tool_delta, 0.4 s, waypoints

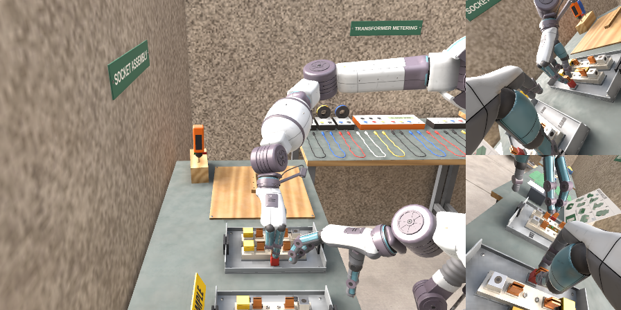R 106 677 863, 0 100 -5, -10 -5 -99, 0, tips 21 45 153, 24 70 155, 9 56 78. L 203 621 708, -31 95 6, 80 30 -52, 119, tips 22 14 152, 30 -130 154, 6 -130 154. Base. Camera 1592, -1 41 91, 100 1 0

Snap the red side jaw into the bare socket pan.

R500500508500500500501t501507498i501493498m500500500 L500500500i500500500m500500500 B500500500
